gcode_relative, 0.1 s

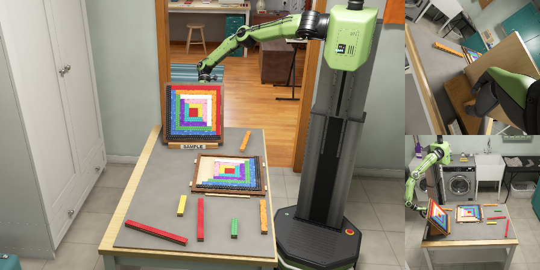R 146 -645 124, 36 -15 -92, 66 74 13, 17, tips 15 24 124, 15 70 126, 6 43 74, -10 40 66. Base. Camera 1813 137 946, -80 -38 -47, -43 90 0

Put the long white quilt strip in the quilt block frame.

G91 G1 X6.3 Y-23.2 Z12.3 A-0.5 B1.3 C-5.3 S17.9
